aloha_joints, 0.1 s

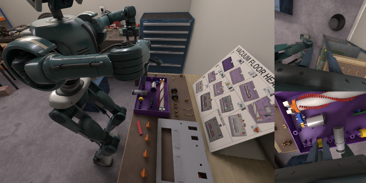R joints 98 6 -103 98 -84 76 -88, 373 54 72, 0 1 -100, -1 -100 -1, 13. L joints 118 96 -100 140 -79 103 -45, 260 346 165, 0 1 -100, 100 0 0, 40. Torso joints 354. Base. Camera 430 -528 507, -13 74 -66, 99 14 -4
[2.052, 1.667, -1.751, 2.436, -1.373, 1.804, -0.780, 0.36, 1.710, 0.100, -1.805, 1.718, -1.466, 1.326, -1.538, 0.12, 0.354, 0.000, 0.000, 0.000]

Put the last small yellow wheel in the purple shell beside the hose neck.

[2.052, 1.667, -1.751, 2.436, -1.373, 1.804, -0.780, 0.36, 1.702, 0.097, -1.813, 1.716, -1.475, 1.319, -1.536, 0.08, 0.354, 0.000, 0.000, 0.000]
